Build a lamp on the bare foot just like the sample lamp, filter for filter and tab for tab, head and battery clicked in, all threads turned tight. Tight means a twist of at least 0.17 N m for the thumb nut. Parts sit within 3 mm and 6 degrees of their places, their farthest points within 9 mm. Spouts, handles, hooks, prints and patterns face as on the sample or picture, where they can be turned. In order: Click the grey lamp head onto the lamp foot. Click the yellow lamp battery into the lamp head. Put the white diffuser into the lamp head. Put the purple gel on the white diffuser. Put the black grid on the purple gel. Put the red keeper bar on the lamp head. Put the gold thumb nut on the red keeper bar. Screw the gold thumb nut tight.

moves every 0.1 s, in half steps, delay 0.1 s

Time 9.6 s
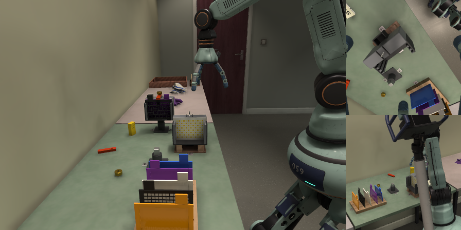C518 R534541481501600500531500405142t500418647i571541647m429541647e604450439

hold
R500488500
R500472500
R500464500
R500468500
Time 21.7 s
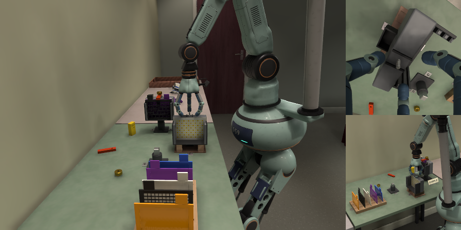C518 R516572482500600500494500400059t500463647i533519647m467519647e565438491

R500530500
R500514500
hold
hold
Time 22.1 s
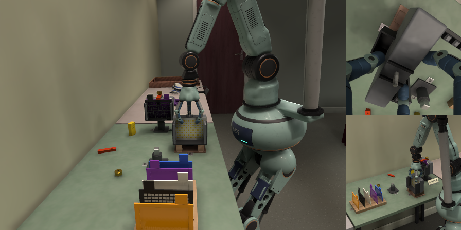C518 R516579482500600500494500400059t500463647i533519647m467519647e558440490

R500500500t500507500i495497500m505497500
Rt500513500i490494500m510494500
Rt500513500i490494500m510494500
Rt500502499i498499499m502499499
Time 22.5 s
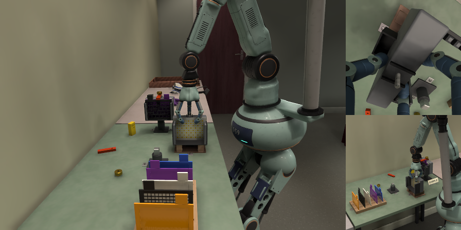C518 R516579482500600500494500400049t500468648i528517647m472517647e558440490

Rt500510495i487491494m513491494
Rt500519491i476484487m524484487
R500496500t500525488i471482483m528482483
R500476500i475483486m525483486
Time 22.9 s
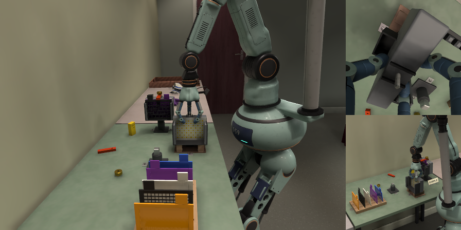C518 R516579482500600500494500400042t500469647i523515645m476516645e558440490

R497454495t500528488i477483487m525482486
R482430478i479481488m521482488
R465414459t500526489i480481488m520481488
R441428434502500498500i476483486m524483486
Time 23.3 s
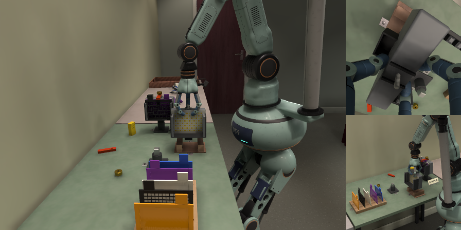C518 R513568479500600500494500400039t500470646i521515645m480515644e566437491

R425450415
R416466407504500499500
R416470407
R421472410502500500500
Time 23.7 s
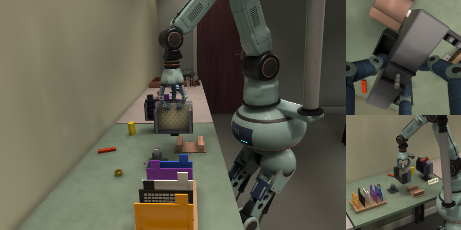C518 R497557460501600503494503400038t500470646i520515645m480516644e561440487

R428478419
R443504436502500502500
R463530458m522482486
R483536481
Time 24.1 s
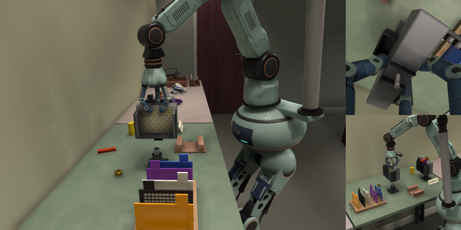C518 R483556445501600506494506400037t500470646i519515645m481516644e549447478

R495528495
R500514500i478482485
hold
hold
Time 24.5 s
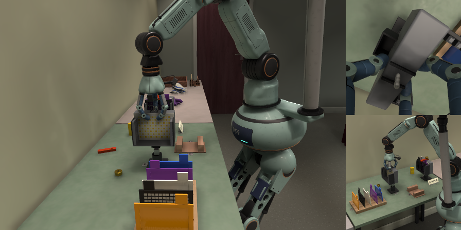C518 R481561443500600505494505400037t500470646i519515644m481515644e545451475

hold
R500502502
R499506504498500500500
R499508506
R497508506
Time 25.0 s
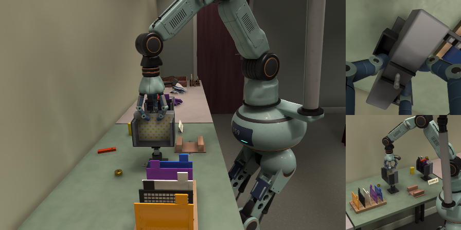C518 R481562444500600504494504400037t500470646i519515644m481515644e545451475

R497508504498500498500
R500508500
R500508500500500500500
R500510500
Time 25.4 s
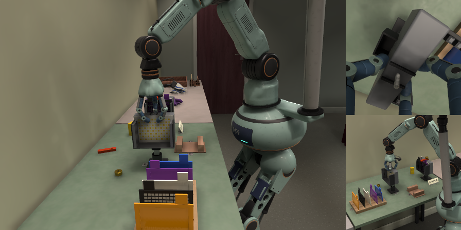C518 R481564444501600503494503400037t500470646i519515644m481515644e544452475

R500510500
R500510500
R500510500
R500510500
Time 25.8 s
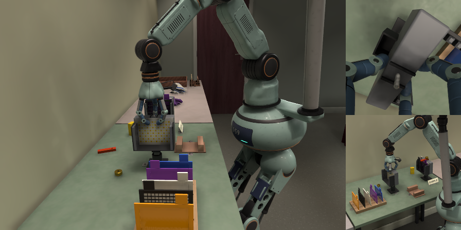C518 R481567444501600504494504400037t500470646i519515644m481515644e543453475

R500510500
R502510500
R502508500
R500508500
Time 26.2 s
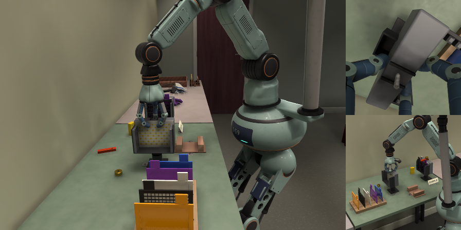C518 R481569444501600503494504400037t500470646i519515644m481515644e542454474

R500510500
R500514500
R500518500i478483486m522483486
R500522500
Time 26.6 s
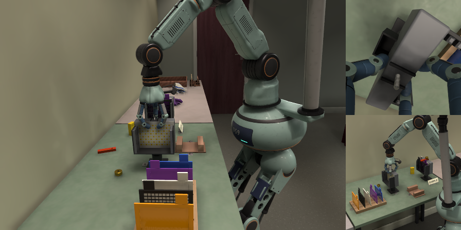C518 R481570444500600504494504400037t500470646i519515644m481515644e542454474

R500526500
R500530500
R500534500
R500536500
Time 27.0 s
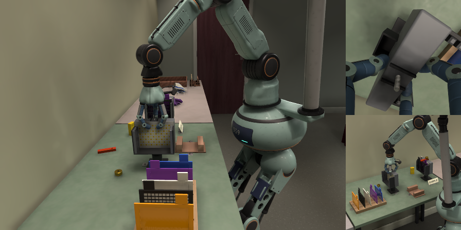C518 R481571444500600504494504400036t500471646i518516643m482516643e541454474

R496500499500500500500
R498500500
R498504498498500500500
hold
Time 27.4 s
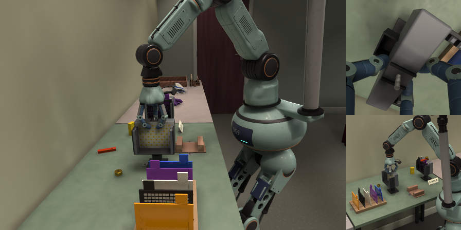C518 R481571444500600505494505400035t500470646i517516643m484516643e542454474

R498504500
hold
Rt500523491i481485489m518485489
R500504500t500511497i491493496m508492496
R500504498t500499500i501500500m499500500
Rt500497500i502501500m498501500
R498502498t500496500i504502500m497502500
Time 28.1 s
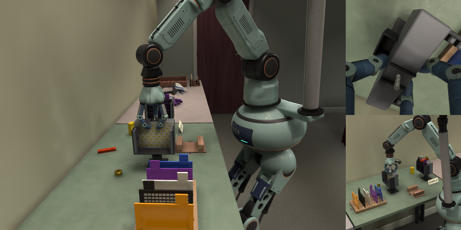C518 R481570444500600504494504400038t500469646i518517644m482517644e541454474

hold
R500500498i502501500
R500484498
R500462498
